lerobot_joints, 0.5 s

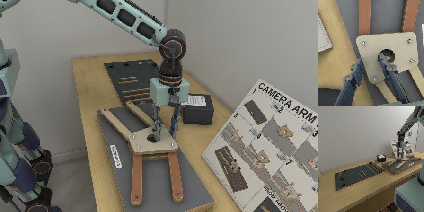R joints 48 60 22 63 -22 61 -115, 544 -382 84, 0 0 -100, -100 0 0, 39. Torso joints 441. Base. Camera 302 -897 541, 33 78 -53, 93 -36 5
{"j1.pos": 47.6, "j2.pos": 60.0, "j3.pos": 21.7, "j4.pos": 62.9, "j5.pos": -21.6, "j6.pos": 61.0, "j7.pos": -115.2, "grip.pos": 29, "t1.pos": 440.6, "forward.pos": 0.0, "left.pos": 0.0, "turn_left.pos": 0.0}

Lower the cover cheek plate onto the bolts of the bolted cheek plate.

{"j1.pos": 47.6, "j2.pos": 60.1, "j3.pos": 21.7, "j4.pos": 62.9, "j5.pos": -21.6, "j6.pos": 61.0, "j7.pos": -115.2, "grip.pos": 37, "t1.pos": 440.6, "forward.pos": -0.1, "left.pos": 0.1, "turn_left.pos": 0.0}
